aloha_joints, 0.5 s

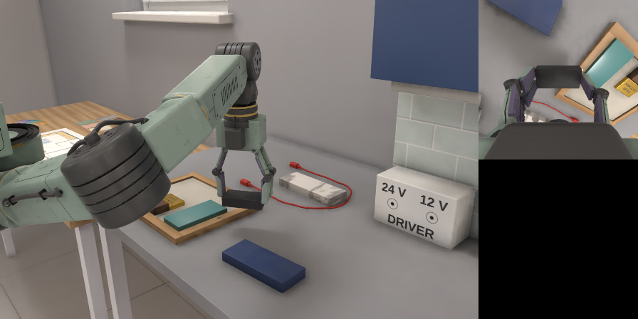R joints 87 107 -71 114 -67 100 0, 593 -181 84, 0 -1 -100, -54 84 -1, 79. Torso joints 569. Base. Camera 81 -798 442, 59 73 -34, 76 -64 -4
[1.517, 1.868, -1.232, 1.989, -1.165, 1.748, -0.008, 0.66, 0.569, 0.000, 0.000, 0.000]

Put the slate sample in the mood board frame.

[1.493, 1.829, -1.150, 2.133, -1.125, 1.769, -0.201, 0.57, 0.569, 0.000, 0.000, 0.000]
